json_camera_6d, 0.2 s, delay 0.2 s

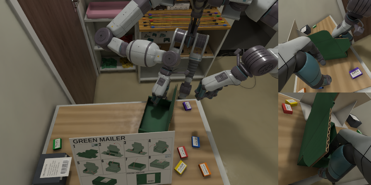R 113 48 922, -2 63 78, -58 62 -52, 21, tips 21 30 153, 23 86 154, 8 55 87. L 309 20 742, 1 61 79, 99 -13 9, 20, tips 21 -30 154, 22 -86 155, 9 -54 93. Base. Camera 818, 1 -61 -79
{"right": {"position": [0.113, 0.048, 0.922], "rotation": [0.811, 0.466, -0.353, -0.584, 0.622, -0.521], "gripper": 0.021, "thumb": [0.021, 0.030, 0.153], "index": [0.023, 0.086, 0.154], "middle": [0.008, 0.055, 0.087]}, "left": {"position": [0.309, 0.020, 0.742], "rotation": [-0.161, -0.784, 0.600, 0.987, -0.131, 0.093], "gripper": 0.020, "thumb": [0.021, -0.030, 0.154], "index": [0.022, -0.086, 0.155], "middle": [0.009, -0.054, 0.093]}, "base": [0.000, 0.000, 0.000]}

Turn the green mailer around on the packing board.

{"right": {"position": [0.113, 0.028, 0.895], "rotation": [0.829, 0.447, -0.337, -0.559, 0.636, -0.532], "gripper": 0.018, "thumb": [0.022, 0.032, 0.153], "index": [0.023, 0.085, 0.154], "middle": [0.008, 0.055, 0.093]}, "left": {"position": [0.309, 0.020, 0.742], "rotation": [-0.161, -0.784, 0.600, 0.987, -0.131, 0.093], "gripper": 0.020, "thumb": [0.022, -0.029, 0.153], "index": [0.022, -0.086, 0.155], "middle": [0.009, -0.054, 0.093]}, "base": [0.000, 0.000, 0.000]}
